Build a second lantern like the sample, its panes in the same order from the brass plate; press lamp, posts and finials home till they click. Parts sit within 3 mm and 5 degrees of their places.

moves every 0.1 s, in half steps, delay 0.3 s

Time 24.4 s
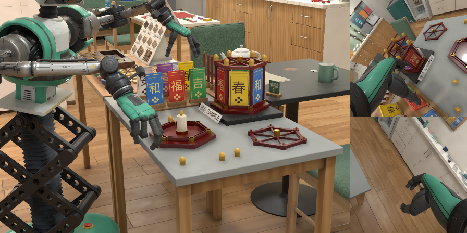C519 R473623559501600499576499435050t515514624i524579625m506580625r490540566l478539559e368570567 L503599735500600500402500518096t515512623i521394624m504394625r487393622l472396602e432570811

hold
hold
hold
hold
hold
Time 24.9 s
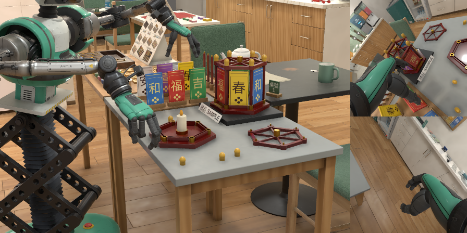C519 R472623559501600499576498435050t515514624i524579625m506580625r490540566l478539559e367570567 L503599736500600500402500519096t515512623i521394624m504394625r487393622l472396602e433570810

Lr500501500
Li501500500m501500500r500518501l500506503
Li502500500r501548490l503533507
Li502500500m502500500r502562461l507559489
Lr502542450l507556460
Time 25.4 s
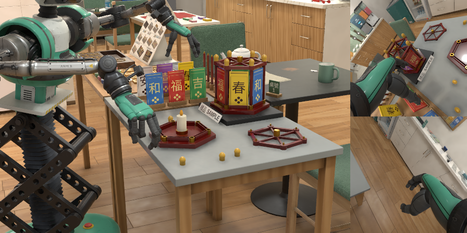C519 R472623559501600499576498435050t515514624i524579625m506580625r490540566l478539559e368570567 L503599736500600500402500518096t515512623i521394624m504394625r488395622l472396602e432570810

Lr501516463l502528455
Lr501502482l501505472
hold
L500500503t500498501i500505501m500502500r500500495l501499496
L504500518t500493501i500511501m500508500
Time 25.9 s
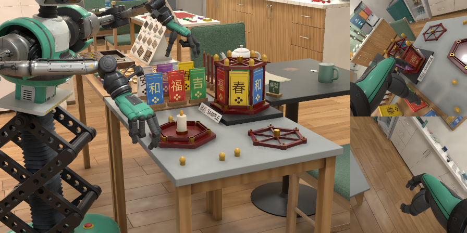C519 R472623559501600499576498435050t515514624i524579625m506580625r490540566l478539559e368570567 L503599736500600500402500518096t515512623i523394624m506394625r490459574l478463571e432570810

L511502537500498500500t500489501i501514501m500512500
L518502564500496500500t500488501i501512500m500512500l500500499
L524502586500492500500t500488500i500511500m500512500
L528500602500488500500t500488500i500511500m500512500
L531498610500484500500t500488500i500511500m500512500
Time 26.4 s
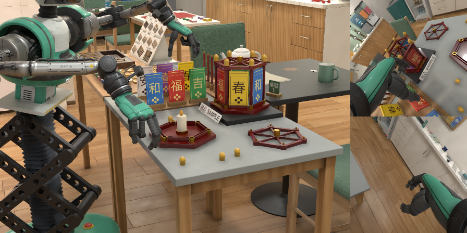C519 R472623559501600499576498435050t515514624i524579625m506580625r490540566l478539559e368570567 L504599740500600500402500518082t515503624i524408626m506404625r490460566l479461560e431570811

L532498615500480500500t500488500i500512500m500512500
L532498615500478500500t500489500i500512500m500512500
L532498615501476499500t500491500i500506500m500512500
L532496615501474499500t500491500i500506500m500505500
L532496615501472499500t500497500m500505500
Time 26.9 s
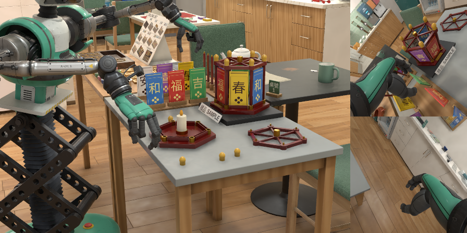C519 R472623559501600499576498435050t515514624i524579625m506580625r490540566l478539559e368570567 L512599767500600500400500505045t515484625i524426626m506423625r490460566l479461560e421571816

L532496615501470499500t500496500
L532498615501468499500t500498499i500502499
L532500615501468499500t500492498i499504499m500504499r500500499l500500499
L533502613501468499500t500499500i500499500m500501500r501500500l501500500
L533504613501466499500t500497500i500501500m500502499l500500499
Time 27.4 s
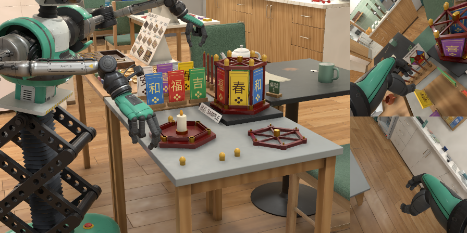C519 R472623559501600499576498435050t515514624i524579625m506580625r490540566l478539559e368570567 L520598795500600500402500482027t515475625i524434626m506433625r490460566l479461560e418571817

L532510609501466499500t500502501i500498500m500498500r500500501l500500501e530496490
L529514603501466499500
L525522588501472499500
L519532565501478499500
L511534537501488499500
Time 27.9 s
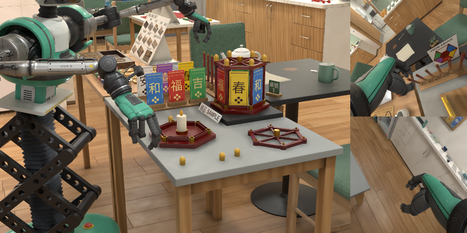C519 R472623559501600499576498435050t515514624i524579625m506580625r490540566l478539559e368570567 L528600823500600499411500455022t515472624i523435625m506435625r490460566l478461560e423571815

L504530513
L500520500
hold
L500500500
hold
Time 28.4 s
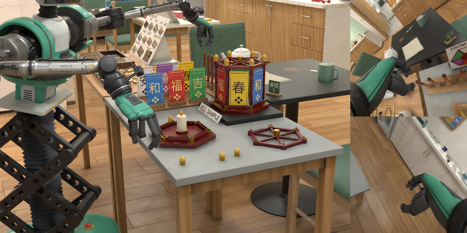C519 R472623559501600499576498435050t515514624i524579625m506580625r490540566l478539559e368570567 L532607835501600499417500444024t515473624i523434625m506433625r490460566l478461560e427572813

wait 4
L501498499
hold
hold
hold
L497514497501498501500
L494530494
L493550496
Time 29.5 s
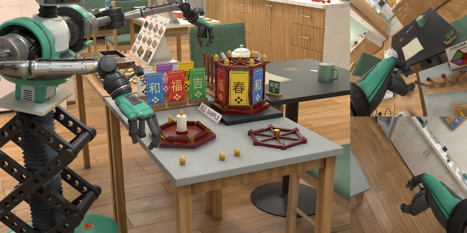C519 R472623559501600499576498435050t515514624i524579625m506580625r490540566l478539559e368570567 L532607835501600499417500444024t515473624i523434625m506433625r490460566l478461560e427572813

L497562500
L499576501
L500584500
L499576499
L499562499
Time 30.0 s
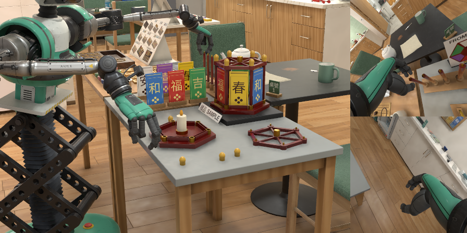C519 R472623559501600499576498435050t515514624i524579625m506580625r490540566l478539559e368570567 L531618834500600500418500443024t515473624i523434625m506433625r490460566l478461560e426573814

L500542500
L499528501
L500512500
hold
hold
